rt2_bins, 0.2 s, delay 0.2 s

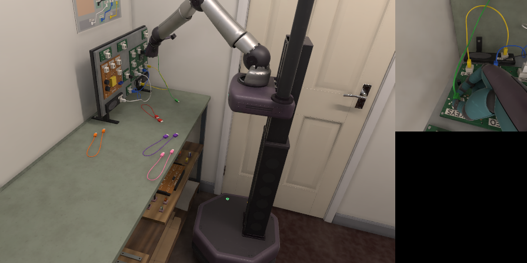R 676 -421 1137, 63 -77 -8, -8 4 -100, 0, tips 17 38 124, 17 59 126, 7 45 62, -10 43 55, -22 42 50. Base. Camera 120 1258 1667, 11 -84 -53, -98 -17 7

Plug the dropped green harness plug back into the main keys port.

0 125 127 127 128 128 128 255 128 128 128 128 128 128 128 128 128 128 128 128 128 128 128 128 128 128
